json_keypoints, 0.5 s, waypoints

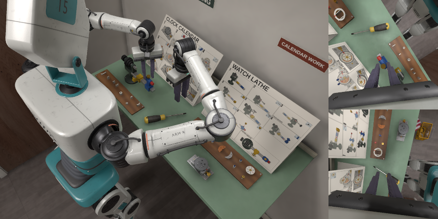R 434 -159 197, 0 0 -100, -99 11 0, 28. L 457 69 148, 0 0 -100, -84 55 0, 26. Base. Camera -119 -585 1003, 44 42 -79, 70 -72 1
{"right": {"points": [433.3, -158.4, 317.4, 457.6, -161.3, 197.5, 409.4, -156.2, 197.4]}, "left": {"points": [456.7, 68.9, 267.6, 437.5, 82.0, 147.6, 476.5, 56.6, 147.6]}, "base": [0.0, 0.0, 0.000]}

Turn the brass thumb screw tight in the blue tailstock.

{"right": {"points": [433.4, -158.5, 317.3, 457.8, -161.2, 197.4, 409.6, -156.1, 197.2]}, "left": {"points": [456.6, 68.7, 267.7, 447.3, 72.7, 147.7, 466.4, 65.3, 147.7]}, "base": [-0.2, 0.0, 0.000]}
